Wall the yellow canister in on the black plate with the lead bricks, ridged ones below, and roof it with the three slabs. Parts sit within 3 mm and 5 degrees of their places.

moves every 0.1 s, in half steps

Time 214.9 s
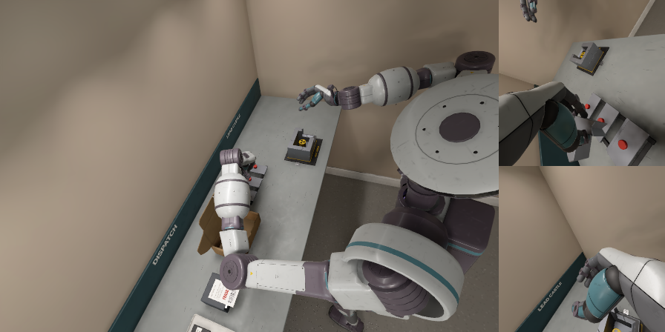C550 R531710511417555507508500600043t522526653i534590654m509589655e687669476 L449755453466593513441490420024t522463653i534417655m509420654e454726319

hold
hold
B500497493
B500491481
L507488501499500503500 B499484465
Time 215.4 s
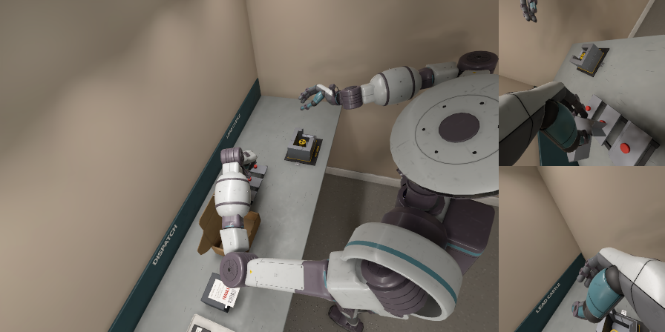C550 R534709512417555509510500599043t522526653i534590654m509589655e691669475 L451756456467593514439490422024t522463653i534417655m509420654e454726322

B499477451
B498471439
B498467431
B497466426
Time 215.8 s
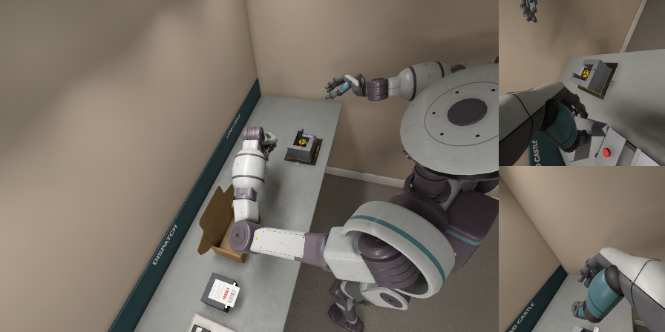C550 R573710528419555522527500596043t522526653i534590654m509589655e720669465 L482755487469593519427489433024t522463653i534417655m509420654e462726354

B497465424
B497466426
B498468431
L500490496 B498472439
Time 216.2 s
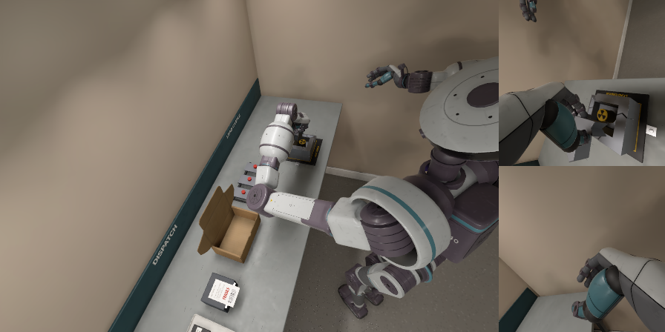C550 R625710537426555539546500589043t522526653i534590654m509589655e755669444 L527755516474593525414489450024t521463653i534417655m509420654e479726391

B499477450
L496490495500500500500t499471489i496520493 B499484463
B500491478
hold
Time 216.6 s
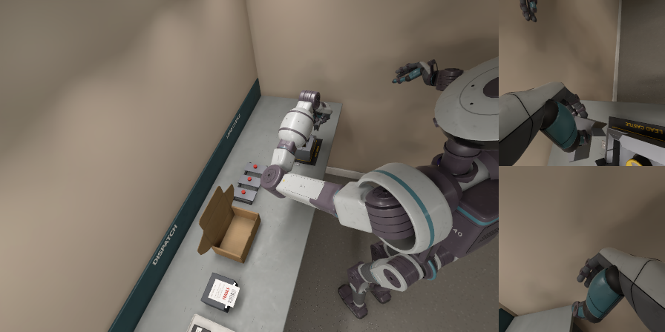C550 R654710538431554547556500583043t522526653i534590654m509589655e772669430 L554755528477593527409489460024t522463653i534417655m509420654e491726409

hold
hold
hold
hold
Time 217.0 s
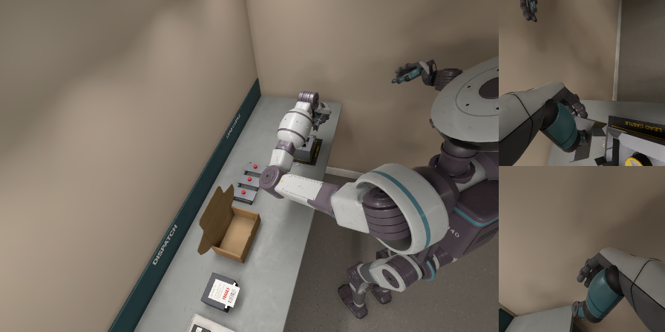C550 R652710537431555547556500583043t522526653i534590654m509589655e771669430 L552755528477593527409489460024t522463653i534417655m509420654e491726409

hold
hold
hold
hold
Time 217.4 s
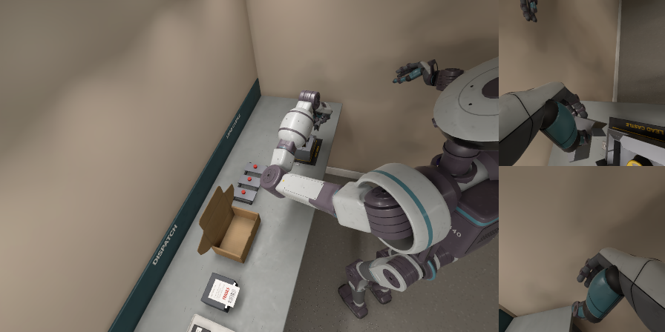C550 R653710537431555547556500583043t522526653i534590654m509589655e772669430 L553755528477593527409489460024t522463653i534417655m509420654e491726409

L501502497
L506514500
L506520500
L504514500
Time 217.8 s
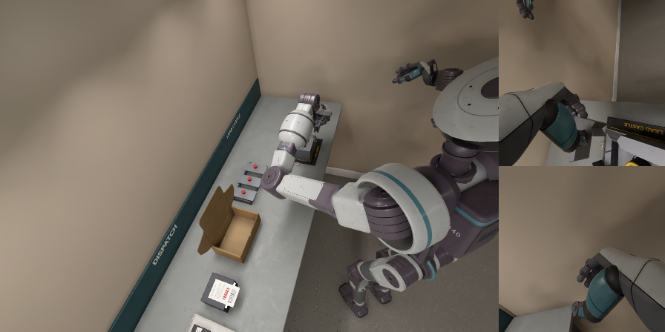C550 R653710537431555547556500583043t522526653i534590654m509589655e771669430 L554759528477593527409489460024t522463653i534417655m509420654e492728409

L502502499
hold
hold
hold
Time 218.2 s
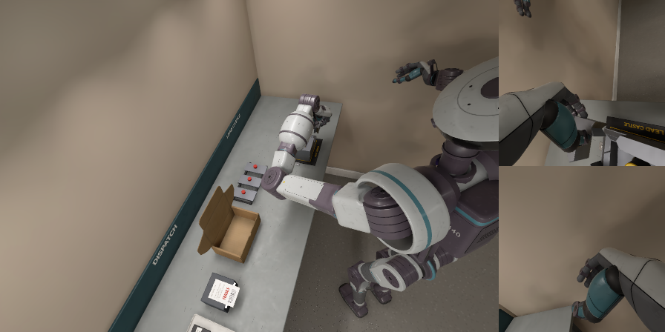C550 R653710538431555547556500583043t522526653i534590654m509589655e771669430 L554761529477593527409489460024t522463653i534417655m509420654e492728408

hold
hold
hold
L500506494502502499500
L497522493503502497500
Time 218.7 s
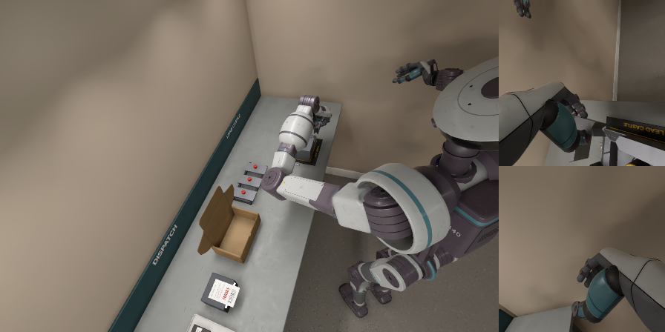C550 R653710538431555547556500583043t522526653i534590654m509589655e772669430 L554763528478594528408490461024t522463653i534417655m509420654e492729408

L495534493501502497500
L497530497
L499522498500500500500
L500520496
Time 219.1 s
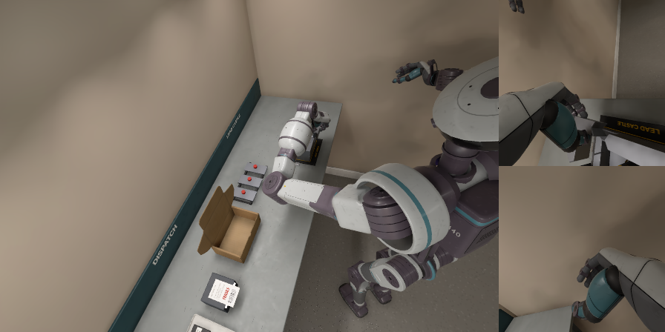C550 R653710538431555547556500583043t522526653i534590654m509589655e771669430 L553771528480594528408492461024t522463653i534417655m509420654e493733405

L495508493
L486500491
L483498490
L486498491
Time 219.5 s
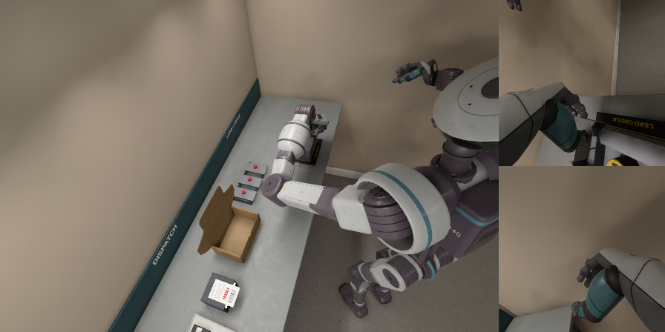C550 R653710537431555547556500583043t522526653i534590654m509589655e772669430 L550773527480594528408492461024t522463653i534417655m509420654e492734403

L491500493
L494500496
L499502496
L499500496
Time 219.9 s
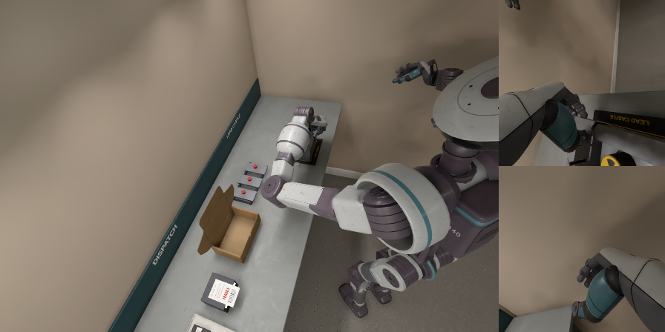C550 R653710538431555547556500583043t522526653i534590654m509589655e772669430 L549776526480594528408492461024t521463653i534418655m509420654e491734402

L499500496
L499504496
L500502496
hold
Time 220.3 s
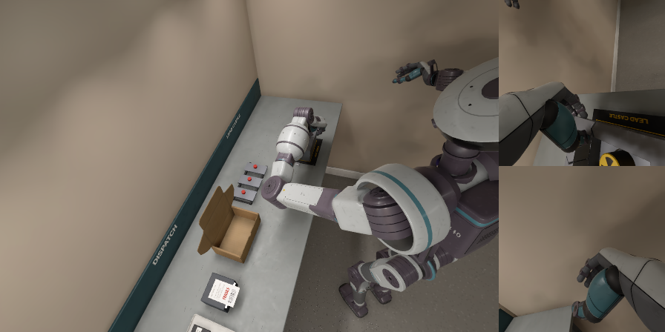C550 R653710537431555547556500583043t522526653i534590654m509589655e771669430 L548776526480594529408492461024t521463653i534418654m509421654e491735401

hold
hold
L501492497501500502500
hold
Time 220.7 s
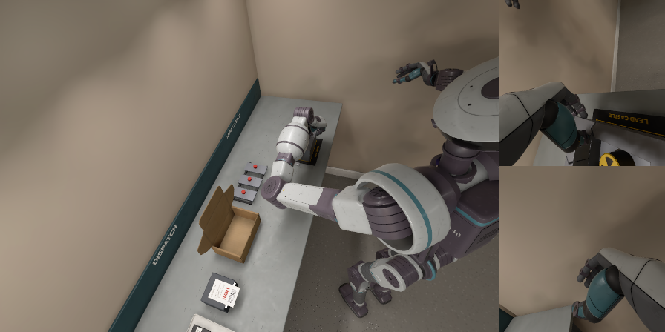C550 R653710537431555547556500583043t522526653i534590654m509589655e771669430 L548776526480594528408492461024t521463653i534418654m509421654e491735401

hold
hold
L501490497
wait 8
L501498497500500500500t500483495i498511497m500508497
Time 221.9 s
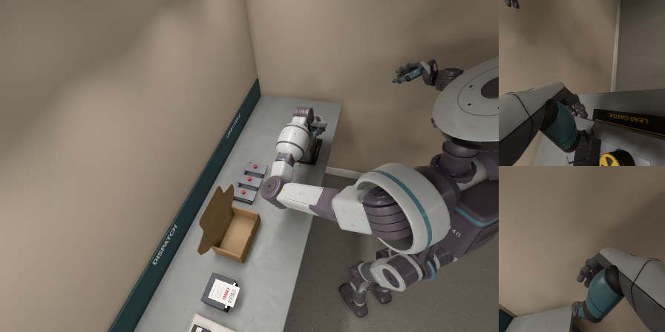C550 R653709537431555547556500583043t522526653i534590654m509589655e772669430 L548776526480594529408492461024t521463653i534418654m509421654e491735401

Lt500498500i500501500m500501500
L501498497t500501500i500499500m500499500
hold
Lt500500499i499499499m500499499
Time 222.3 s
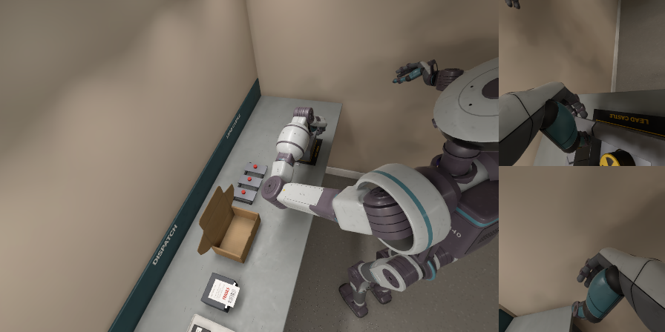C550 R653710537431555547556500583043t522526653i534590654m509589655e771669430 L548776526480594529408492461029t521466653i534416654m508418655e491735401

Li500499500
Lt500503500i500495500m500496500
Lt500508500i500492500m501491500
Lt500509500m501491500
Lt500505500i500498500m500495500
